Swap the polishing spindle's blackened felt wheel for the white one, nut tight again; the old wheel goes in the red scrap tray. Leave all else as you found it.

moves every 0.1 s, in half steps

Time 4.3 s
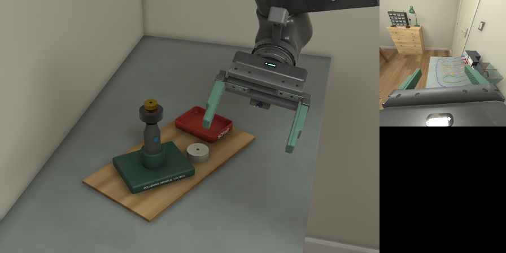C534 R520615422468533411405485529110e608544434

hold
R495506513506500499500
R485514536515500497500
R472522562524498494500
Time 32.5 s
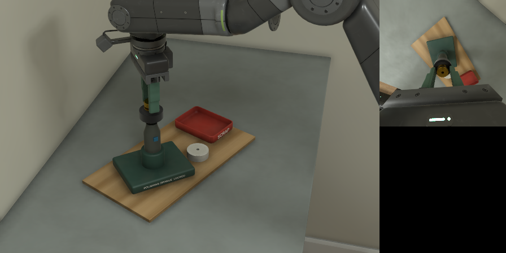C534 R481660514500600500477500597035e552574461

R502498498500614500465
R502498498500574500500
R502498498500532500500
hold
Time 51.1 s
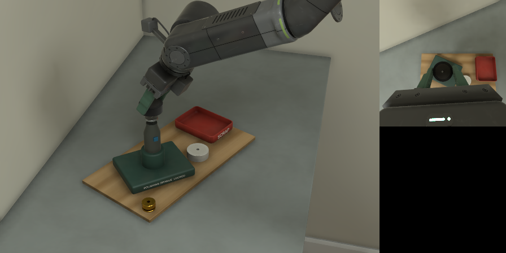C534 R480658514459587528557500582049e568559451

R516450521500506500500
R532460545500508500500
R550486567500512500500
R560510581500516500500
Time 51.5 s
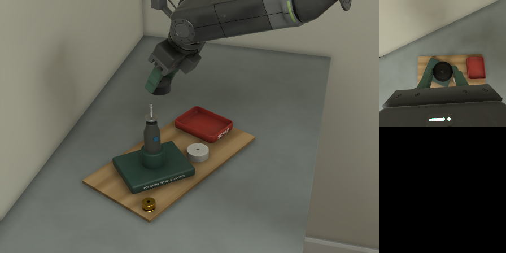C534 R486651523461587530561500579049e573558453

R558538581500516500500
R553558573502514500500
R550570567502514500500
R551572565500514500500
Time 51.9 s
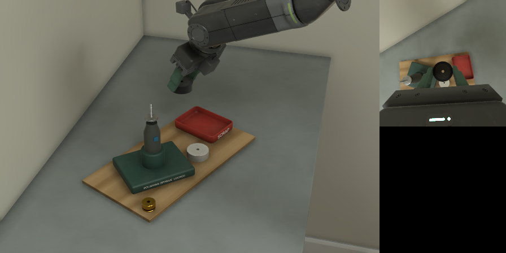C534 R496660538464587534568500573049e571561462

R549574564500512500500
R547574562502512500500
R541578553502512500500
R533578541502510500500
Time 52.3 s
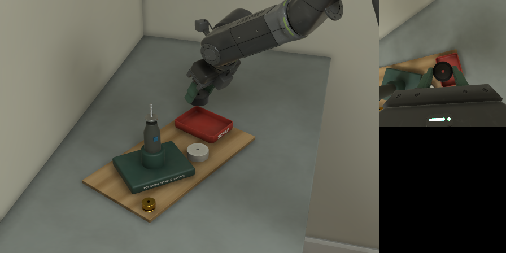C534 R506676552467587537575500566049e567568473

R520568524
R509550508
R504524499
R502506498
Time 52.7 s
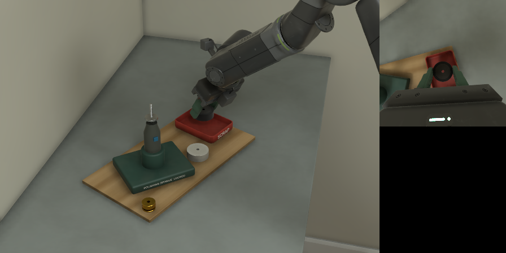C534 R509690556468587538577500564049e564574479

hold
hold
R503518496
R503538494
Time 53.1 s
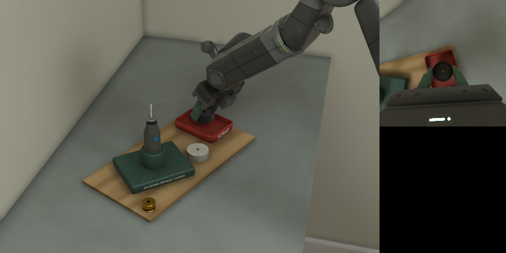C534 R509693556468587538577500564049e564575479

R503540496
R501526496
R503512496
hold
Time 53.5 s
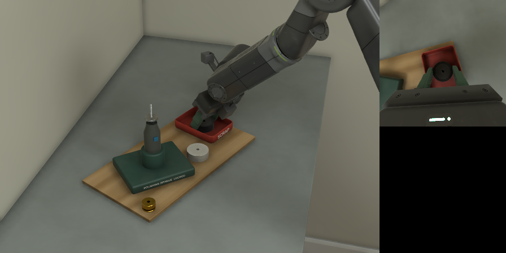C534 R510698556468587539577500564049e561578482

hold
hold
R500498498500500500510
R500498498500500500506
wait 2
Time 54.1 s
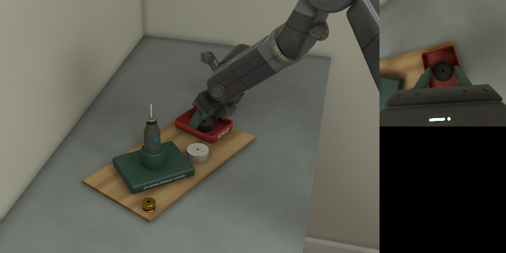C534 R510698556468587538577500564059e561578482

hold
hold
hold
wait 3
R502482498
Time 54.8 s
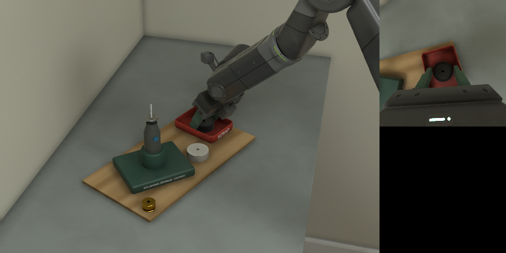C534 R510698556468587538577500564055e561578482

R502464498
R501442496497504504500
R500434490493512507509
R498452479479534516500
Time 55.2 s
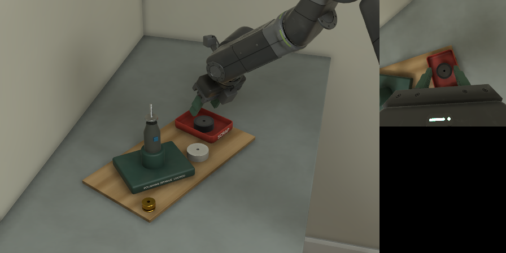C534 R510688556468587538579503561055e565573478

R496480467464556528500
R493496462457566530500
R496498460457568530500
R496500460456568528500
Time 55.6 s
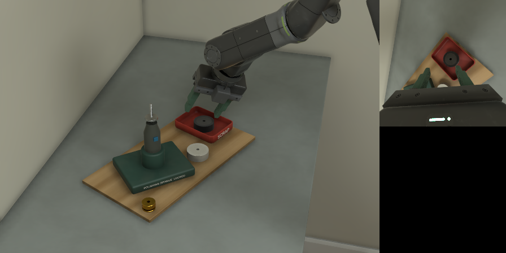C534 R508685547463589526593536508064e567570475

R496502460454568526500
R495500462453568523500
R496500460453568521500
R496498460452566517500
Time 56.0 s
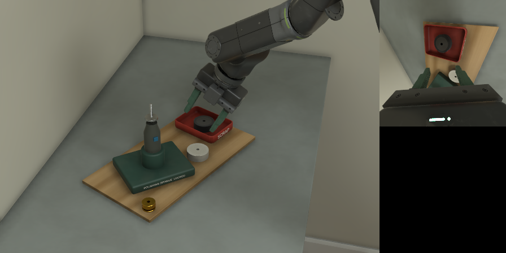C534 R507686539459590515575543450064e569569475

R496498460450566515500
R495500462451568513500
R495500462449568512500
R496500460449566510500
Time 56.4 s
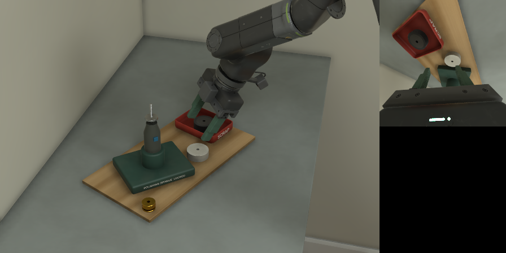C534 R506686532455589503536521409064e570568475

R497502465452560507500
R497516473465542503500
R499528485479524502500
R500522492492510500500
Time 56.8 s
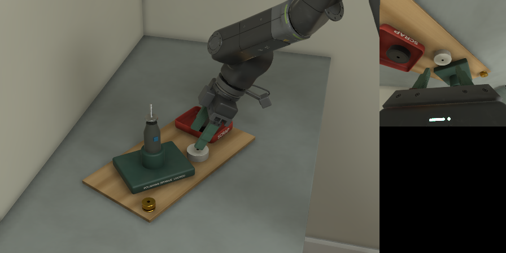C534 R505690527452588496509500400064e569569477

hold
hold
R502498498
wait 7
R501498496
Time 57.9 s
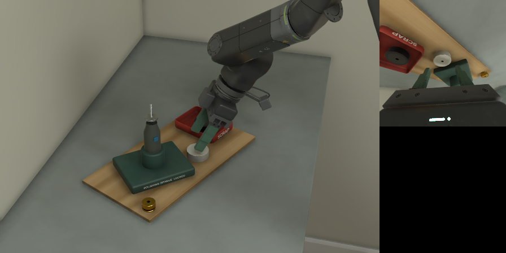C534 R505691527452588496509500400064e568570477

hold
hold
hold
R503520496
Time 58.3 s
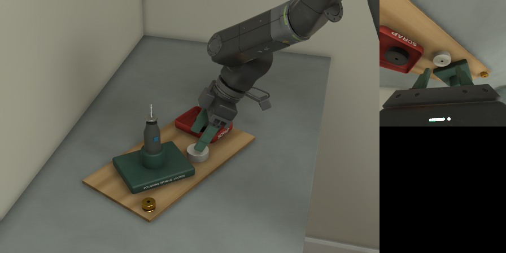C534 R505691527452588496509500400064e568570477

R501540496
R500544498
R500532498
R502518498
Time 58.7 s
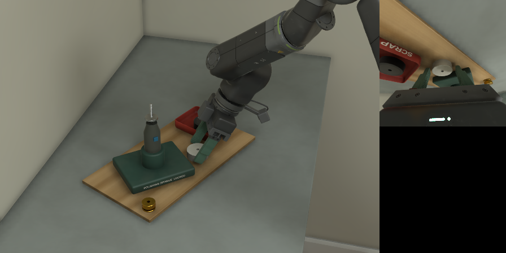C534 R505699527452588496509500400064e565574480

hold
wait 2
R501498496500500500495
hold
hold
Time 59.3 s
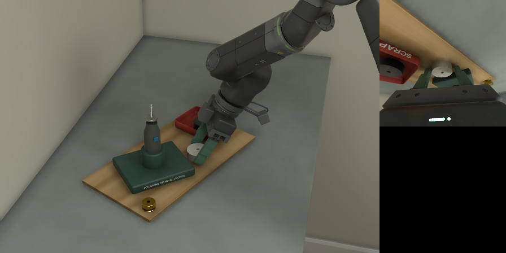C534 R505700527452588496509500400059e565575480

R502498498500500500495
hold
R502498498500500500495
R500498498
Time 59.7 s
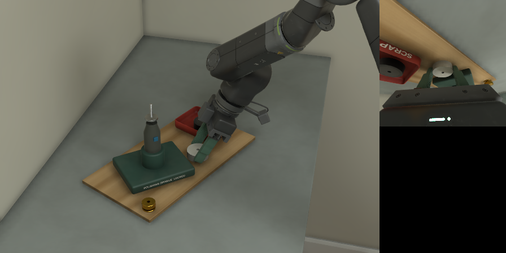C534 R505700527452588496509500400050e565575480

R501498496500500500495
hold
R500498498500500500495
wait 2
R501484496
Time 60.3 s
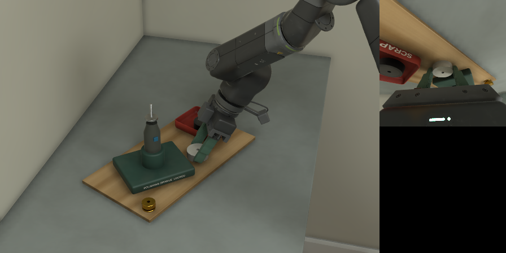C534 R505700527453588496509500400049e565575480

R501466496
R501438496
R497416495
R491400492500502500500
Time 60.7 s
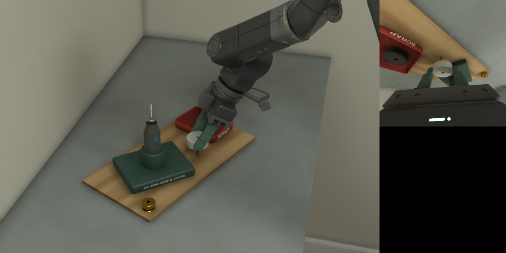C534 R504688527453588496509500400049e569569476

R482392488
R474388485500502500500
R469390482500504500500
R460396476
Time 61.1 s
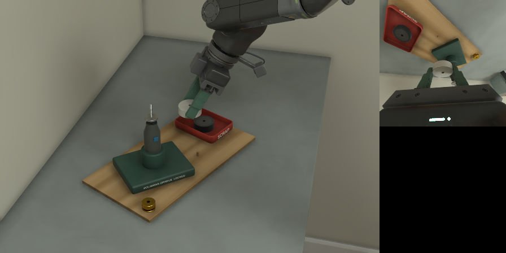C534 R499666524453588497506500400049e575561466

R450406472500504500500
R432436462500506502500
R421470456502508502500
R434502463502506500500
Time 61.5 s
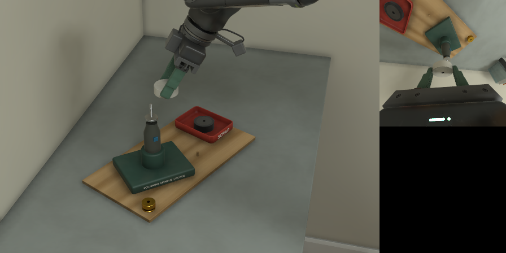C534 R486652517452588499502500400049e573559459

R460516476500504500500
R484514489
hold
hold
